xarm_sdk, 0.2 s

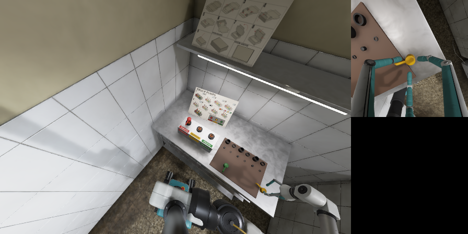R 260 -636 69, 5 7 -100, -99 -12 -5, 52, tips 0 -32 199, 28 16 200, -28 16 200. Base. Camera 44 8 1095, 51 17 -84, 31 -95 -1
arm.set_servo_cartesian([260.5, -636.4, 68.8, -176.9, 3.8, -83.0])
arm.set_gripper_position(252)
arm.move_thumb(0.0, -32.3, 199.3)
arm.move_index(28.1, 16.1, 199.6)
arm.move_middle(-27.9, 16.3, 199.8)
base.move(0.0, 0.0, 0.0)

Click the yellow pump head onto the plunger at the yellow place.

arm.set_servo_cartesian([260.9, -634.6, 62.3, -176.8, 3.8, -83.0])
arm.set_gripper_position(253)
arm.move_thumb(0.0, -31.7, 199.3)
arm.move_index(28.0, 16.1, 199.7)
arm.move_middle(-27.5, 16.9, 199.0)
base.move(0.0, 0.1, 0.0)
